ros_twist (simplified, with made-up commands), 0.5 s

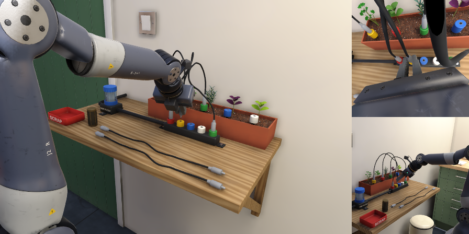R 559 28 939, 67 18 -72, 28 -96 2, 12. Base. Camera -72 -377 1210, 77 52 -37, 57 -82 4

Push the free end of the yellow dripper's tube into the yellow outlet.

twist: {linear: {x: 0.009, y: 0.005, z: -0.010}, angular: {x: 0.03, y: -0.03, z: -0.02}}
gripper: {position: 0.000}
cmd_vel: {linear: {x: 0.000, y: 0.000}, angular: {z: 0.000}}
